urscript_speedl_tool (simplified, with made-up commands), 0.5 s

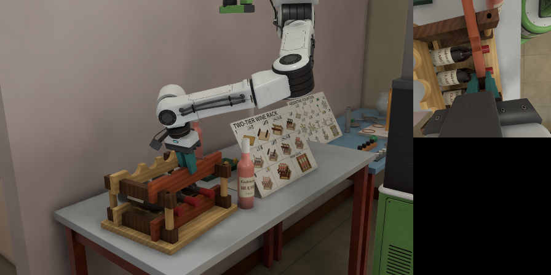R -64 431 1185, 17 96 23, 80 0 -59, 18. Base. Camera 619, -1 27 96, 100 3 0

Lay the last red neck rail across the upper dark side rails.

speedl(in_tool([-0.012, 0.000, 0.044, 0.00, 0.00, 0.00]), a=5)
rq_move(255)
set_base([0.000, 0.000, 0.000])
